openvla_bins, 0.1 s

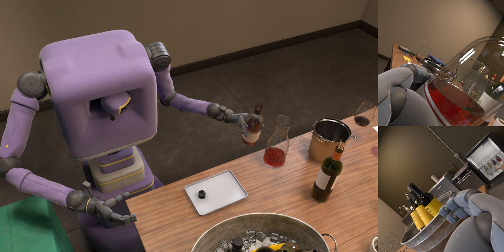R -210 281 1201, 94 -21 25, 33 63 -70, 83, tips 17 -12 104, 26 93 106, 7 93 106. L 285 16 1511, 47 76 -44, -88 41 -23, 65, tips 16 1 106, 26 -80 107, 7 -80 107. Camera 1948, 0 -74 -68

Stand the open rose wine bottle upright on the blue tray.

128 128 128 128 128 128 255 128 128 128 128 128 128 128 128 128 117 139 117 122 136 139 153 128 128 128 128 128 128 128 128 128
